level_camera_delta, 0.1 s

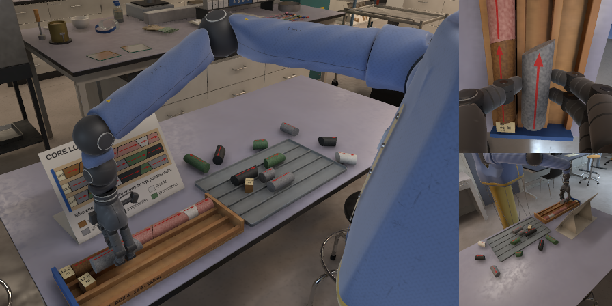R -304 767 779, 0 100 1, 64 1 -76, 36, tips 0 -29 176, 15 29 177, -15 29 178. Base. Camera 857, 0 51 86, 100 0 0

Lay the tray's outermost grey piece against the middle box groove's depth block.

R500499500500500501485t500528488i500477492m500478493 B500500500
